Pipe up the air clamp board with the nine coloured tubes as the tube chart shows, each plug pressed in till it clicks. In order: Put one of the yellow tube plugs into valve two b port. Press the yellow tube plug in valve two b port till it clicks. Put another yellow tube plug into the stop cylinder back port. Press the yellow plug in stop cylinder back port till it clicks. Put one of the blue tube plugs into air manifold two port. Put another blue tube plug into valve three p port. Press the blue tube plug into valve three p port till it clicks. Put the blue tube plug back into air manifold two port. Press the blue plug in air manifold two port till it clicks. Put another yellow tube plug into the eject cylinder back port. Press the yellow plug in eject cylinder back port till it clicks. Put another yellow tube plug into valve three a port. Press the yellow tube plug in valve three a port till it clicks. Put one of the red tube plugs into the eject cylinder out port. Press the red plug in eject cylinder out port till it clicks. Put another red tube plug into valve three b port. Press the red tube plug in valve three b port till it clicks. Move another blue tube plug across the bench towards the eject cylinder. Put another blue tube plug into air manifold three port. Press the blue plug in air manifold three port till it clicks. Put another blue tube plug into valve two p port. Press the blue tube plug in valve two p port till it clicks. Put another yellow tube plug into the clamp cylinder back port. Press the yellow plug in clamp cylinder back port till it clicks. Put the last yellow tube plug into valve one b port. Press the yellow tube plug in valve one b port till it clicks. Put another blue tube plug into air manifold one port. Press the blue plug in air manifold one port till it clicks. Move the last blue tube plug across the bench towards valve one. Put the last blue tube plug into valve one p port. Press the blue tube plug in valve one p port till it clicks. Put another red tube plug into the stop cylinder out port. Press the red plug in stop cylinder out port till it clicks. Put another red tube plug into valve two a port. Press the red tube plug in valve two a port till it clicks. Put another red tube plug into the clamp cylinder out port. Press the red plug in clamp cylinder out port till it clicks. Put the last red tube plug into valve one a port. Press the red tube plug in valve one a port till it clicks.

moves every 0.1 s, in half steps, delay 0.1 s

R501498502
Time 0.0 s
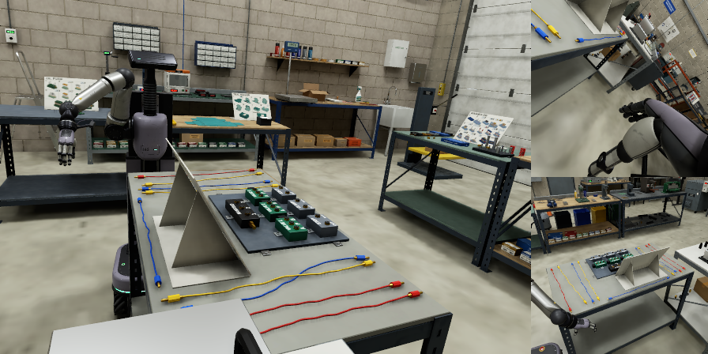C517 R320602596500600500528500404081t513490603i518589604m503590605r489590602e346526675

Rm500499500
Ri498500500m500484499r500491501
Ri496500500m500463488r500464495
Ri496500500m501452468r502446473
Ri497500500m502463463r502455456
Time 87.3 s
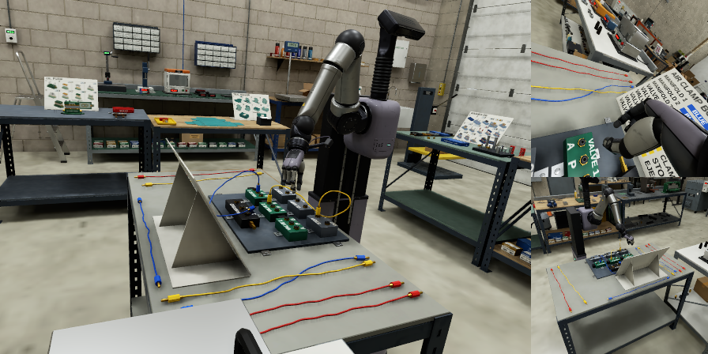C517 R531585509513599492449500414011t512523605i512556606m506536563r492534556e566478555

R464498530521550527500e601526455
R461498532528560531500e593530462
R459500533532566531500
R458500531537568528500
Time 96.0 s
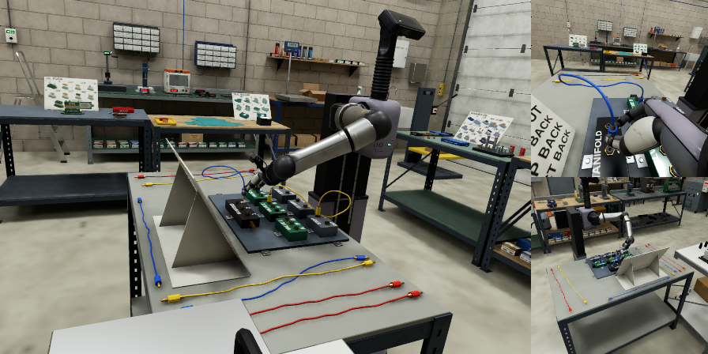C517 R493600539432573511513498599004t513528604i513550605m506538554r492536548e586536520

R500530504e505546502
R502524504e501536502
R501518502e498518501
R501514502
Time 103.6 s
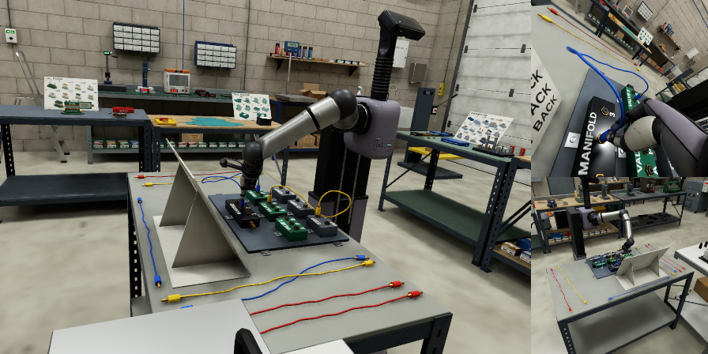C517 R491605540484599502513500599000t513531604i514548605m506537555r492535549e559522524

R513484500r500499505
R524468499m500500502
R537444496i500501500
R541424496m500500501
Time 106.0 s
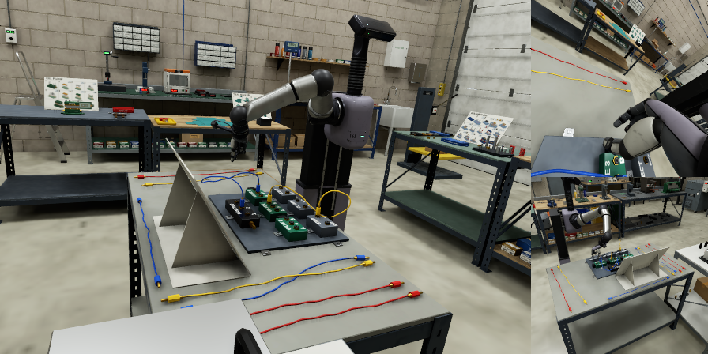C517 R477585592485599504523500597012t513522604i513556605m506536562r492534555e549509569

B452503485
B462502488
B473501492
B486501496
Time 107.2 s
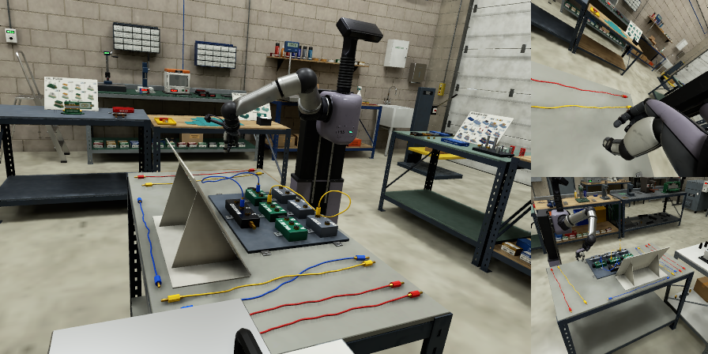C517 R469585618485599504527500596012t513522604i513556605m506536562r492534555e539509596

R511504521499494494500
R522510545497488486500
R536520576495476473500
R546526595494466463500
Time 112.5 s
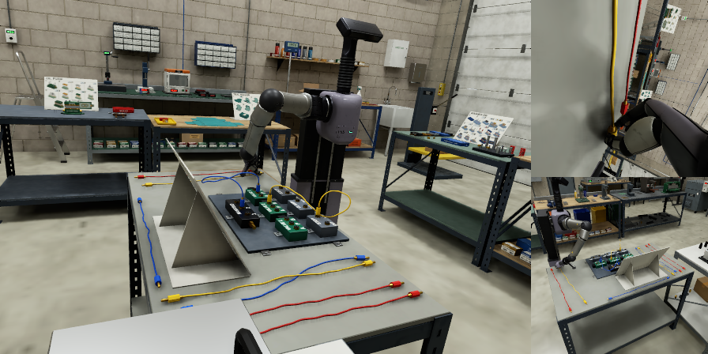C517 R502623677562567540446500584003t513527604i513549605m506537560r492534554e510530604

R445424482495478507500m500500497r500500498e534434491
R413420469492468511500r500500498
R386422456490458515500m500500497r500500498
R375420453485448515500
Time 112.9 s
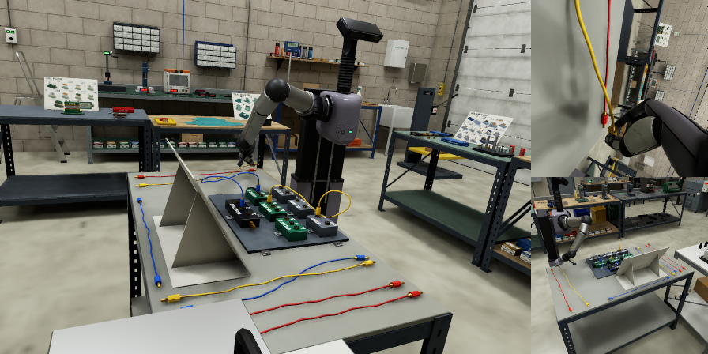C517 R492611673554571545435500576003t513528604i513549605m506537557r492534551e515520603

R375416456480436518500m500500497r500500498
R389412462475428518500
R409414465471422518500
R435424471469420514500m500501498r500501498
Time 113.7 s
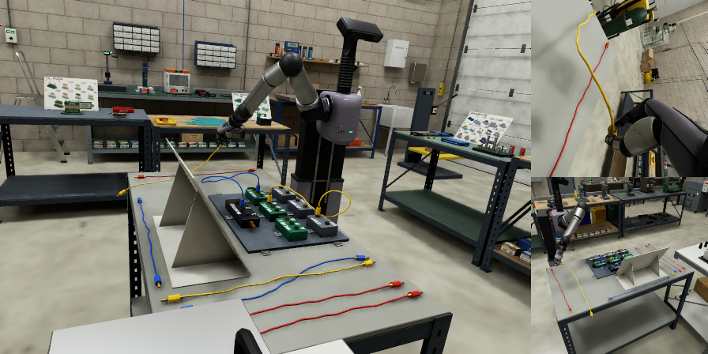C517 R461587663501591541400500502003t513528604i513549605m506538553r492535547e526496610

R521484539467418493500e436476584
R532490535468418490500e425516556
R542494519467420486500e423546525
R546496489469420480500e431558512
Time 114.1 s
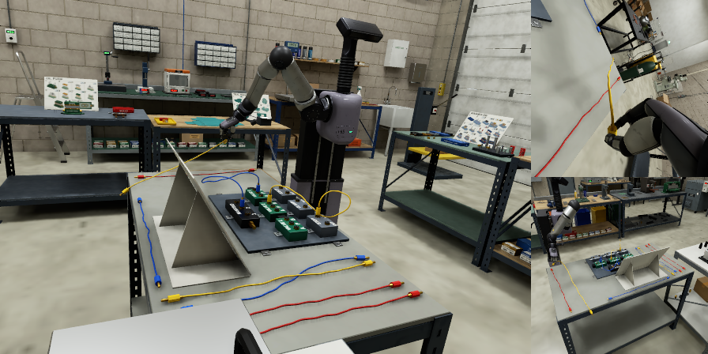C517 R463585668490597521410500456003t513528604i513549605m506538553r491536547e516491623

R548496459472420477500e450550504
R548496432475420475500
R550496407479418473500t499511496
R555498387481418469500
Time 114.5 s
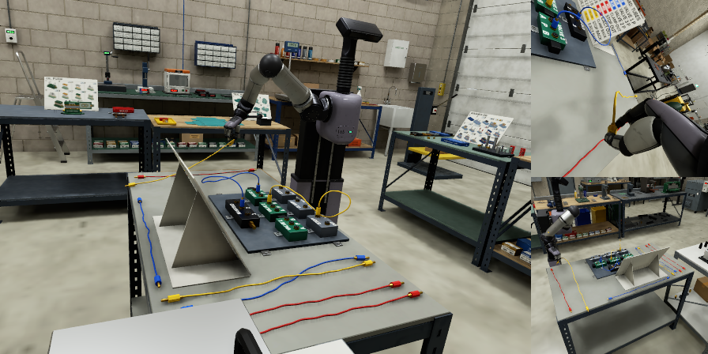C517 R471585660498600502440501420003t515529604i513550605m506538553r491536546e508499624

R564498373485418467500
R575500369489420467500
R587500370494420467500
R599500375497420465500
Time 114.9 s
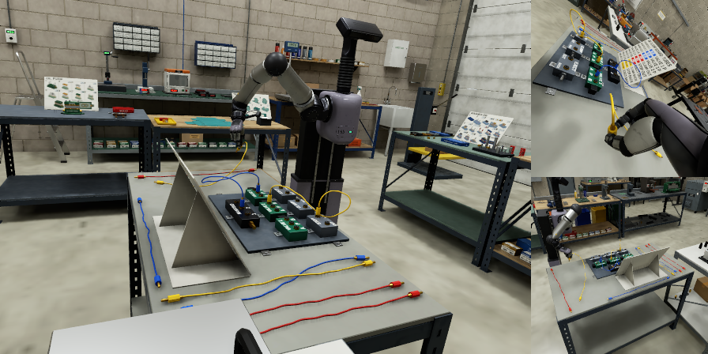C517 R482585639517598498484501401003t513528604i513550605m506538553r491536546e512497621

R608498384502420465500e560486464
R615500396505420466500
R618500408510418468500
R616502420514418470500
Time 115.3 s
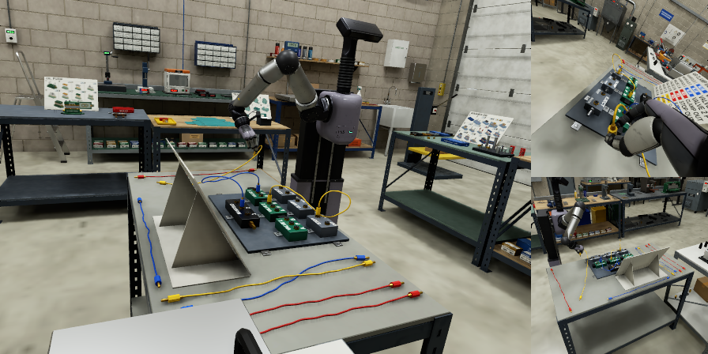C517 R501585621535593512531500405003t513528604i513550605m506538553r491536546e522495614

R609504428516420471500
R596510429520420474500
R580518424524420476500
R560532425525426480500
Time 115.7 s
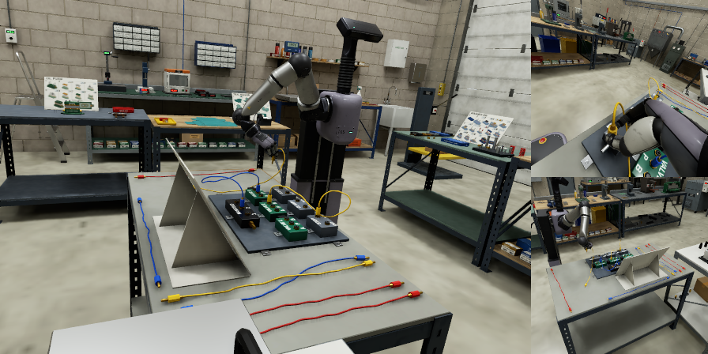C517 R519585609537584539572501430003t513528604i513550605m506538553r491536546e533496606

R542546430521438484500
R526554447515456490500
R515552469508476494500e491552475
R508540489
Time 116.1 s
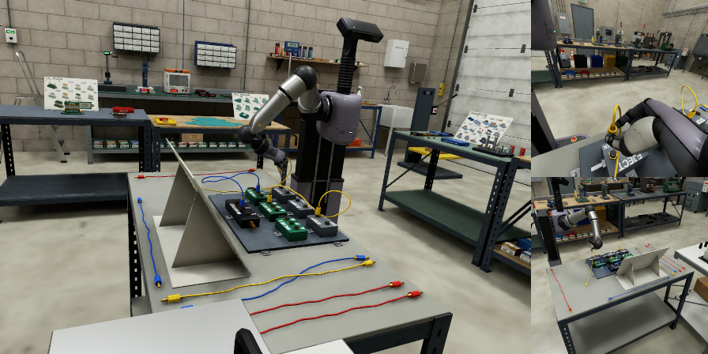C517 R525593598527575561591500459003t513528604i513550605m506538553r491536546e538507597

R504526498
R501514502
hold
hold
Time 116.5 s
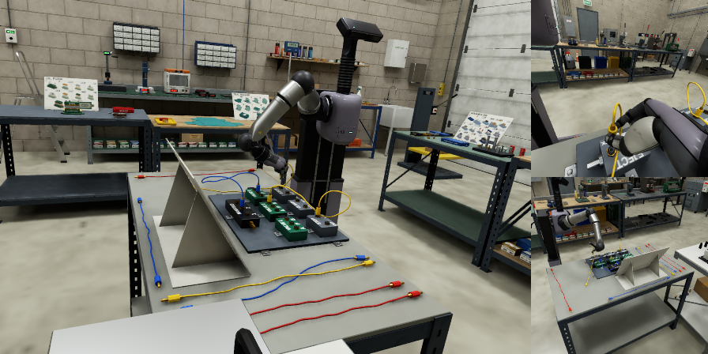C517 R525598598526574562592500461003t513528604i513550605m506538553r491536546e537512596

hold
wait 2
R504506500497500495500
R504514500497500490500
R504524500496500488500
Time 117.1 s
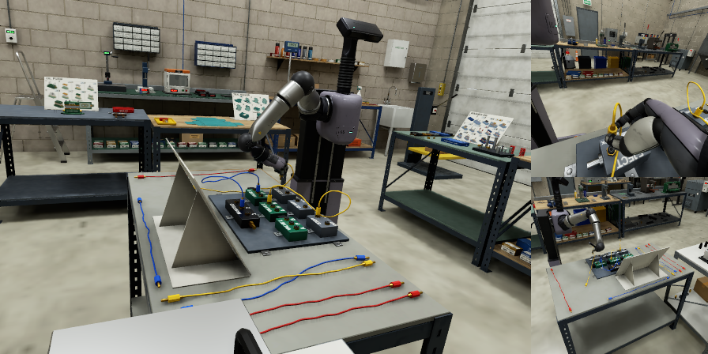C517 R525598597527574561592499461003t513528604i513550605m506538553r491536546e536512596

R504528500
R503528501
R503524501499500498500
R503520501
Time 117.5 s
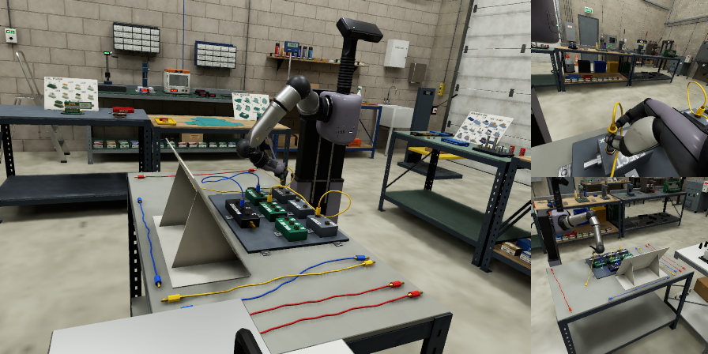C517 R526602597531574560592494461003t513528604i513550605m506538553r491536546e533516595

R503514501
R501510502496500502500
R502504504491502505500
R503500505474502511500t499512496i503485494
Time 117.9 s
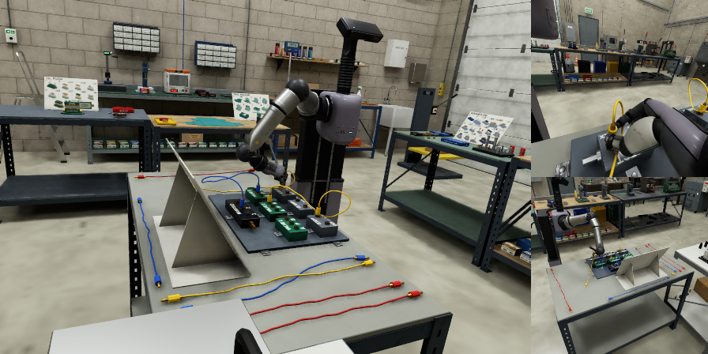C517 R526605597531574560592493461003t514528604i513550605m506538553r491536546e532519594

R504498507459504517500
R504496507449504523500
R505496509445504525500
R505498509445504525500e494430540
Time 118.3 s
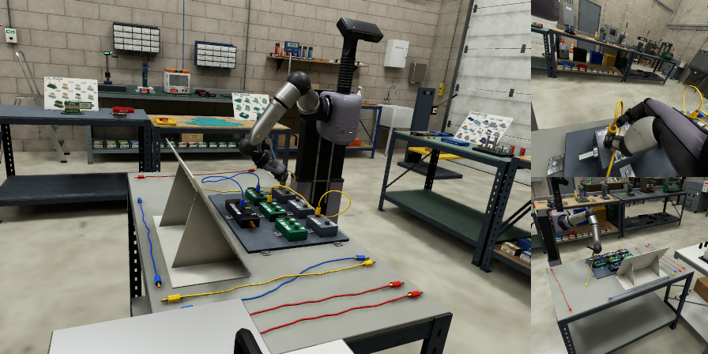C517 R526606597526586544592493461003t514528604i514549605m506538553r491536546e533511597

R505498509447502524500
R504500507464502517500
hold
R501500502493500504500
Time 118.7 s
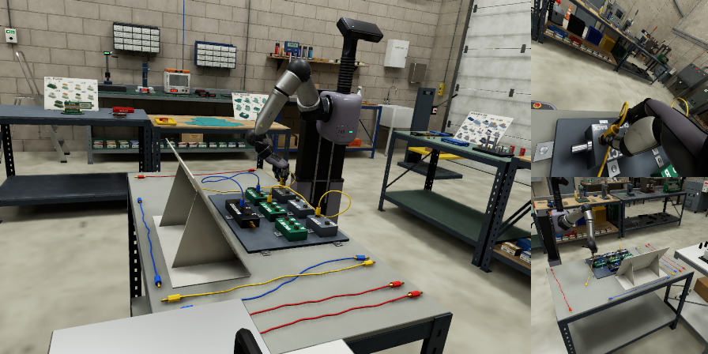C517 R526606598514598516592493461003t512528604i515549605m506538553r491536546e532501603

hold
Rt502512496i501486495
hold
hold
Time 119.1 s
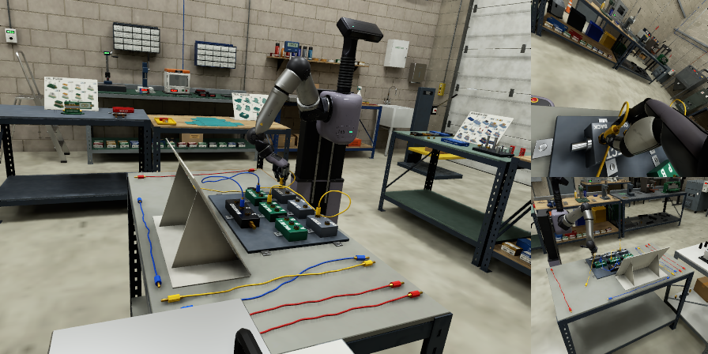C517 R526606598513598513592493461003t512528604i515549605m506538553r491536546e532500604

hold
hold
R502500499t502515495i503484494
R501502497t503522491i504478489
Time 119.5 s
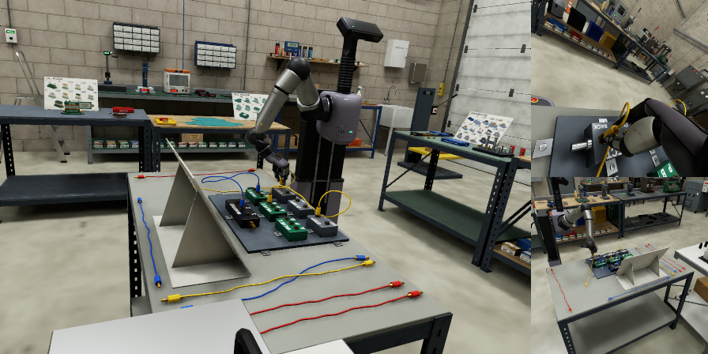C517 R526606598513598513592493461003t513528604i514549605m506538553r491536546e532500604

R502508499t503523491i504477489
R502512499t503523490i502476488
R502514499t504524490i504477489
R500514500
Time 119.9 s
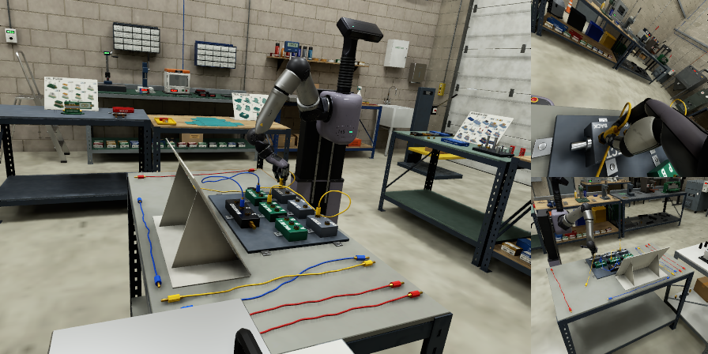C517 R526606598513598513592493461003t512528604i514548605m506538553r491536546e532501603

R501510502
R501508502
hold
hold
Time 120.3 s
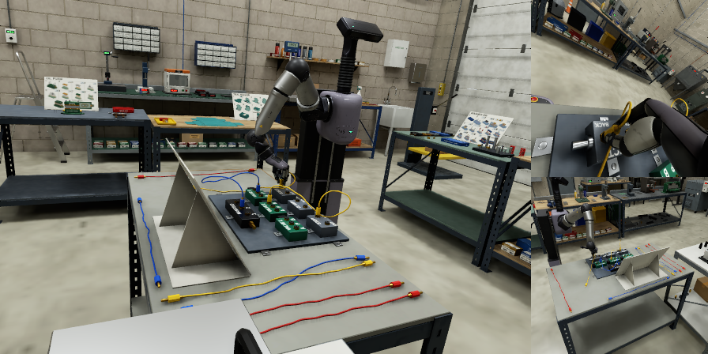C517 R526608598513598513592493461002t514528604i513548605m506538553r491536546e531501603

hold
hold
hold
hold
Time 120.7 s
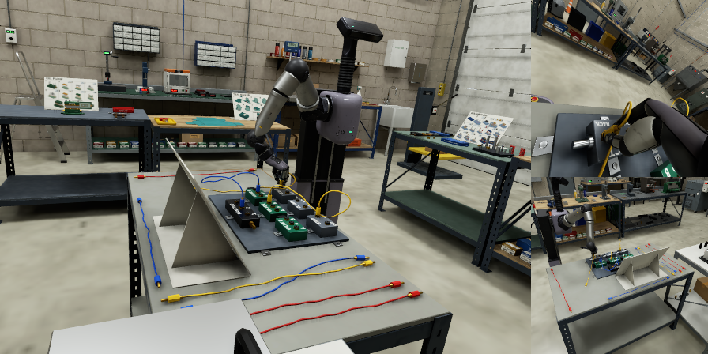C517 R526608598513598514592493461002t514528604i513549605m506538553r491536546e531502603

R502498499t501516494i503484493
R502496499t500504499i500496499
R502494499t500499500i500501500
R502494499t501498500i500502500
R502488499502500504500t501497500i500503500
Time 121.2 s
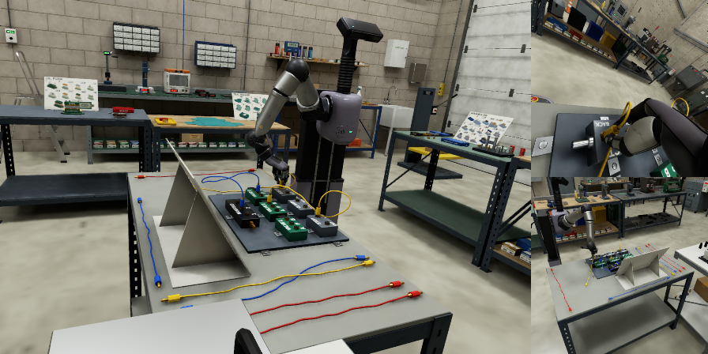C517 R526608598513598514592493461005t513526604i513550606m506538553r491536546e531502603

R503484501503500505500t500495500i499506500m500500501r500500501
R504478503502500508500t499495500m500499504r500499504
R502478504503500510500t499497500
R502482504i500502500m500499506r500499504
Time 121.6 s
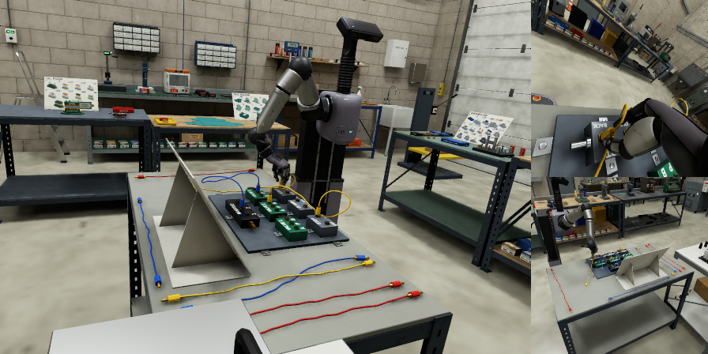C517 R526605597510598515592497461012t513522604i512556606m506537555r491535549e534500603

R501486502503500505500r501499505
hold
Rm499500502r500499504
Rm499500502r500500502
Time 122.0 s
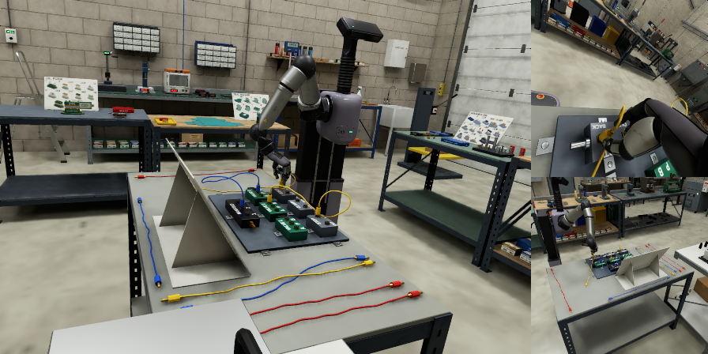C517 R526603598507598516592500461013t513521604i513557606m506536559r492534554e537497604

hold
Rm500500502
hold
R504500503t499508500i500494500
Rt499510500
R504502503498500501500t500504500i501494500
Rt500504500i501494500
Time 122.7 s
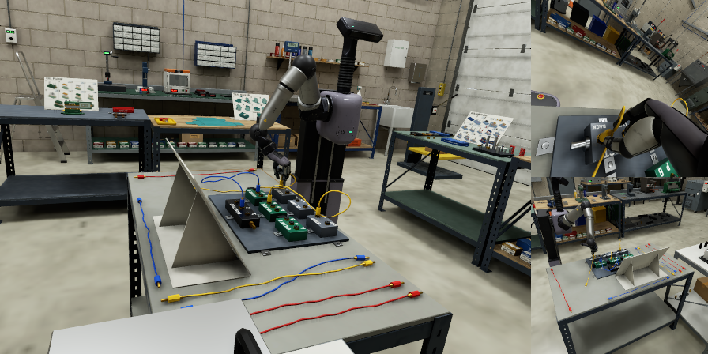C517 R526603598507598516592500461006t512526604i513554606m505536562r492534555e537497604

Rt501502499i501495499
R501498502498500501500t501510497i501489496m500500499r500500498
R501502502t500501500i500497499m500501500r500499500
R501508502t501508498i502490497m500500499r500500499
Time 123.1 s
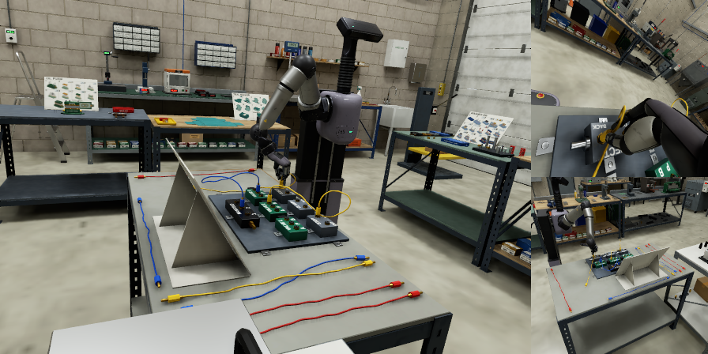C517 R526604598506599515592500461000t513531604i514547605m505536562r492534555e537497604

R501516502t501515494i503483493m500500497r500500498
R502526504t502520491i504479490
R500534504t502518492i503481491r500500498
R500538504i502483492m500500497r500500498
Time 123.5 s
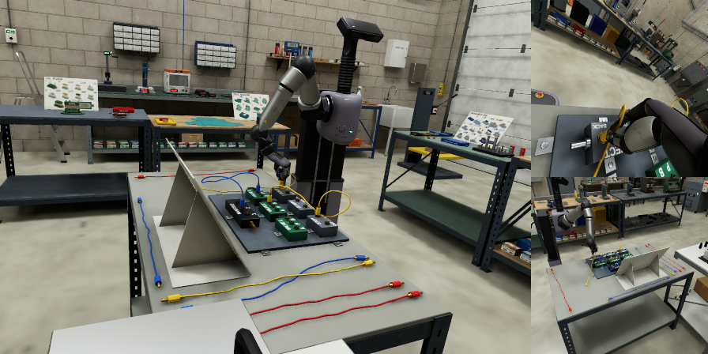C517 R527605598506599514592500461000t513531604i515545604m505536559r492534553e536498604

R497540504t502519492i503482491r500500498
R497540504t502520492m500500497r500500498
R497532504i503482491m500500497r500500498
R497502495500500500500r500500498
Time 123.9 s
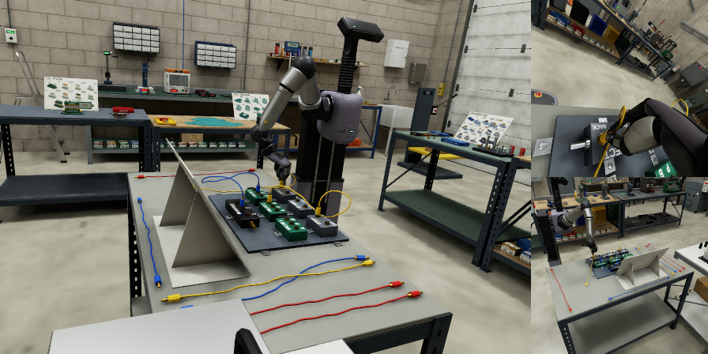C517 R527605598507599513592499461000t513530603i515544604m505537556r492534551e536499603

Rm500500498r500501498
hold
R500504496500500500500
R500504496t502520492m500501499r500501499
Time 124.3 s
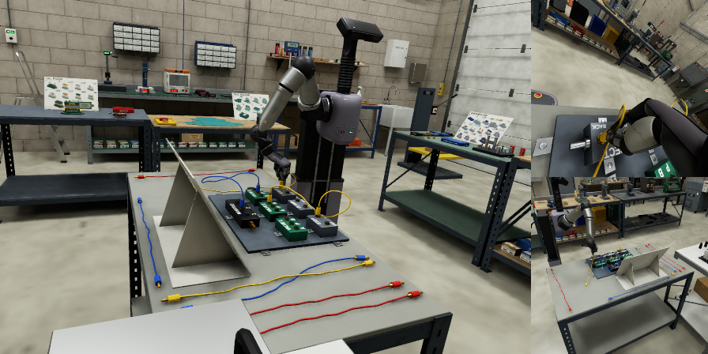C517 R527604598507599514592499461000t513531603i514545604m505537554r492535548e536498604

hold
R501502497
R502500499
R502498499
Rr500501499
Rt501512495i502489495m500500502r500500501
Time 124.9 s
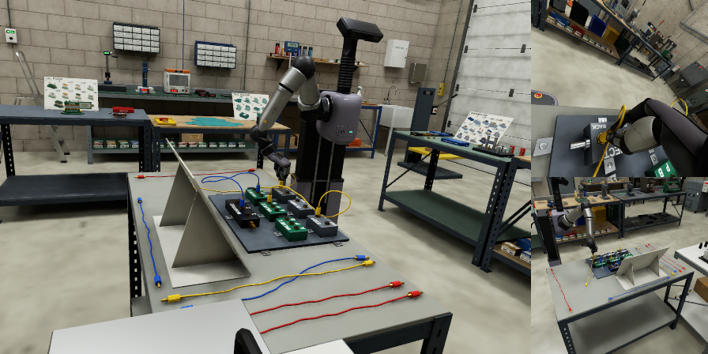C517 R527604598507599514592499461000t513531604i514545604m505538553r492536548e537498604

R502500499498500501500t500500499i499502499m500500504r500499504
Rt500492501i499510501m500499505r500498508
R501496497498500501500t500491501i498512501
R495480487t499491501i498511501m500500502
R489458474499502503500t499496500i499504500m500500502
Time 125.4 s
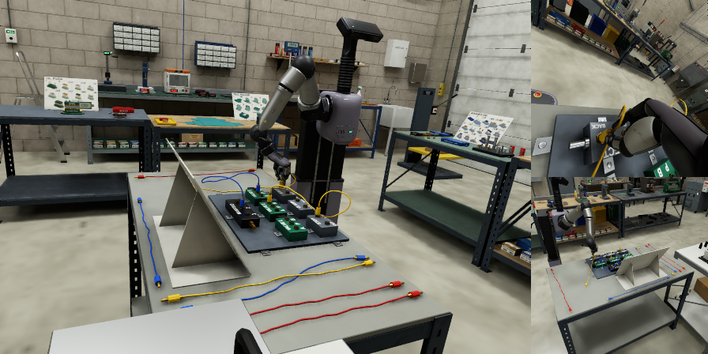C517 R527604597507599513592499461006t513526604i513552605m505537558r492534554e537498604

R485426467496508505500t500499500
R474406468489516506500t500501500m500500502
R444410489482530509500m500500502
R409428512474542516500e479452554
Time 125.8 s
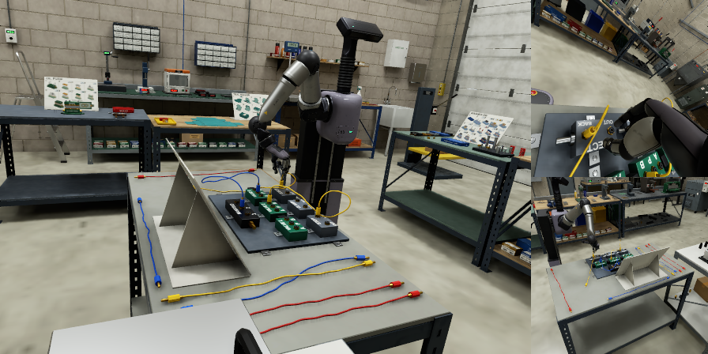C517 R524594592505599511591500457012t512522604i512557605m505537560r492534555e541492607

R379456528469552523500m500500502e454464554
R367478535468558529500e441474552
R368492536469562532500
R371498535471564536500e457498525
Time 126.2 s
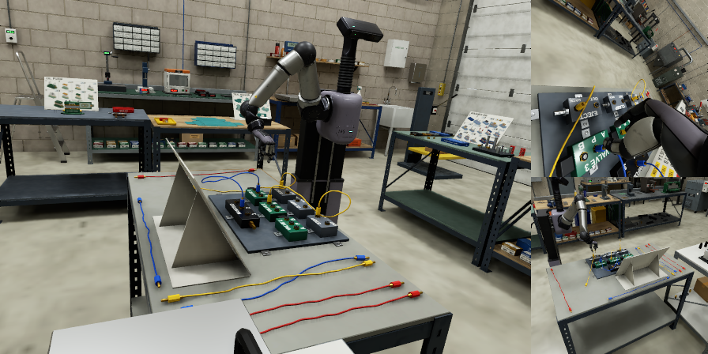C517 R505585594495600494575500434012t512522604i512557605m506537562r492534555e536485616

R375500533473564539500e467508511
R375502530475562543500e471512504
R377506529481562544500e468514503
R376512527484562547500
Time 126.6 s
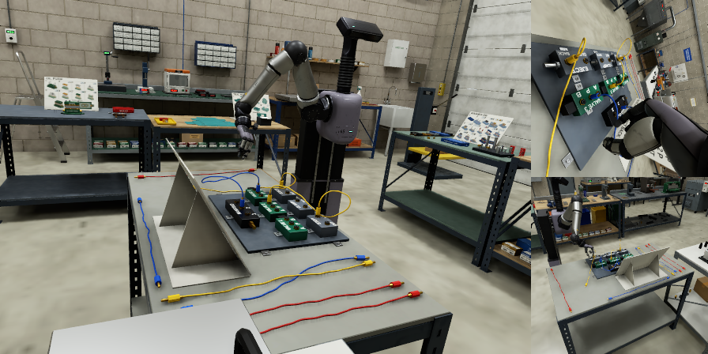C517 R483585599470594484546500411012t512522604i512557605m506537562r492534555e529486619

R378524526490562546500
R383538526494560544500
R391560522497554540500
R403576518500548538500
